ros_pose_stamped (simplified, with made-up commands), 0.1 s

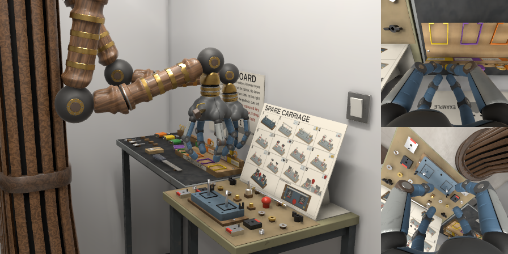R 374 -305 184, 0 0 -100, 10 100 0, 78, tips 0 -49 179, 49 0 179, 0 48 179, -48 0 179. L 657 -10 101, 9 -2 -100, -70 71 -8, 21, tips 0 20 179, 21 0 179, 0 -20 178, -20 0 179. Base. Camera -354 -1538 598, 46 86 -23, 88 -47 0
right_pose: {position: {x: 0.3739, y: -0.3050, z: 0.1840}, orientation: {x: 0.049, y: 0.999, z: 0.001, w: 0.000}}
right_gripper: {position: 0.0776}
right_thumb: {thumb_x: 0.0000, thumb_y: -0.0489, thumb_z: 0.1792}
right_index: {index_x: 0.0491, index_y: 0.0002, index_z: 0.1791}
right_middle: {middle_x: 0.0004, middle_y: 0.0483, middle_z: 0.1792}
right_ring: {ring_x: -0.0483, ring_y: -0.0001, ring_z: 0.1790}
left_pose: {position: {x: 0.6571, y: -0.0105, z: 0.1013}, orientation: {x: -0.377, y: 0.925, z: -0.025, w: 0.040}}
left_gripper: {position: 0.0212}
left_thumb: {thumb_x: 0.0000, thumb_y: 0.0205, thumb_z: 0.1788}
left_index: {index_x: 0.0205, index_y: -0.0002, index_z: 0.1786}
left_middle: {middle_x: 0.0002, middle_y: -0.0204, middle_z: 0.1785}
left_ring: {ring_x: -0.0203, ring_y: -0.0002, ring_z: 0.1788}
base: {forward: 0.0000, left: 0.0000, turn_left: 0.000}

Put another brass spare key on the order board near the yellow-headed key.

right_pose: {position: {x: 0.3738, y: -0.3047, z: 0.1841}, orientation: {x: 0.049, y: 0.999, z: 0.000, w: 0.000}}
right_gripper: {position: 0.0784}
right_thumb: {thumb_x: 0.0000, thumb_y: -0.0488, thumb_z: 0.1791}
right_index: {index_x: 0.0490, index_y: 0.0002, index_z: 0.1792}
right_middle: {middle_x: 0.0004, middle_y: 0.0486, middle_z: 0.1793}
right_ring: {ring_x: -0.0483, ring_y: 0.0000, ring_z: 0.1792}
left_pose: {position: {x: 0.6631, y: 0.0312, z: 0.1127}, orientation: {x: -0.377, y: 0.925, z: -0.025, w: 0.046}}
left_gripper: {position: 0.0233}
left_thumb: {thumb_x: 0.0000, thumb_y: 0.0217, thumb_z: 0.1789}
left_index: {index_x: 0.0219, index_y: -0.0002, index_z: 0.1786}
left_middle: {middle_x: 0.0002, middle_y: -0.0217, middle_z: 0.1785}
left_ring: {ring_x: -0.0217, ring_y: -0.0002, ring_z: 0.1789}
base: {forward: 0.0000, left: -0.0001, turn_left: 0.000}
